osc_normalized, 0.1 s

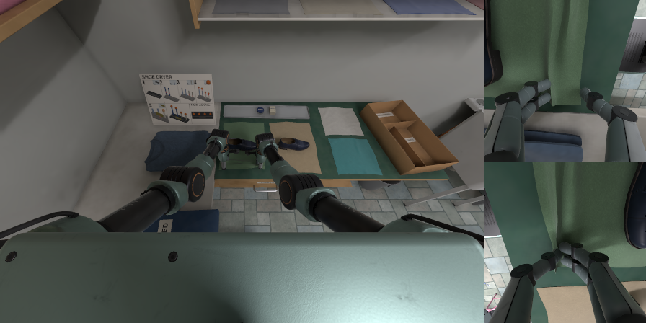R 571 -97 19, 9 0 -100, 100 0 9, 0, tips 0 -12 146, 12 -1 146, -12 0 146. L 565 97 26, 1 0 -100, -100 0 -1, 44, tips 0 31 145, 12 -30 147, -12 -30 146. Base. Head 0 60. Camera 121 0 827, 49 0 -87, 0 -100 0

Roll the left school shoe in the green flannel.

[0.000, 0.000, 0.000, 0.000, 0.000, 0.000, 1.00, 0.000, 0.000, 0.000, 0.000, 0.000, 0.000, 0.000, 0.000, 0.000, 0.000, 0.000, 0.000, 0.000, 0.000, 0.000, 0.30, 0.000, 0.000, 0.000, 0.000, 0.000, 0.000, 0.000, 0.000, 0.000, 0.000, 0.000, 0.000, 0.000, 0.000]
